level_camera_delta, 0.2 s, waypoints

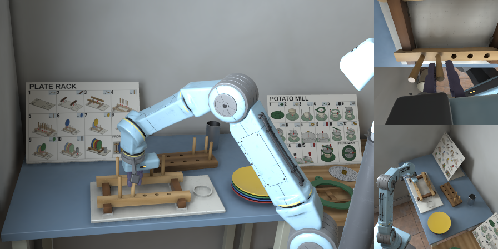R -124 682 1094, -6 99 12, 92 0 39, 18. Camera 1638, 3 40 92, 100 -6 0

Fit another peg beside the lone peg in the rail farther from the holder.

R500500500500500500503
